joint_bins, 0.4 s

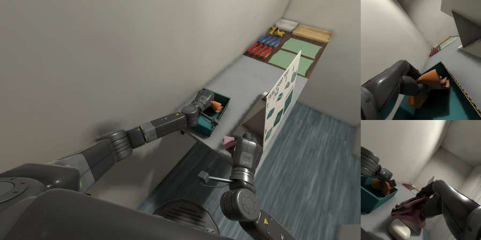R joints 0 29 -55 135 -62 -75 69, 370 -124 962, 74 -10 -67, 66 -9 75, 2, tips 12 40 123, 27 54 126, 3 59 127, -13 52 122, -27 51 109. L joints 42 14 -61 72 -27 -32 75, 638 -1 872, 60 -19 -78, -74 22 -63, 3, tips 18 -36 125, 21 -55 127, 3 -53 126, -12 -47 121, -28 -49 110. Torso joints 347. Base. Head 14 52. Camera 68 18 1431, 59 15 -79, 24 -97 0

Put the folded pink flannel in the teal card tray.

128 128 128 128 128 128 128 0 128 128 128 128 128 128 128 128 128 128 128 128 128 128 128 129 127 128 127 128 129 128 0 128 128 128 128 128 128 128 128 128 128 128 128 128 128 128 128 128 128 128 128 128
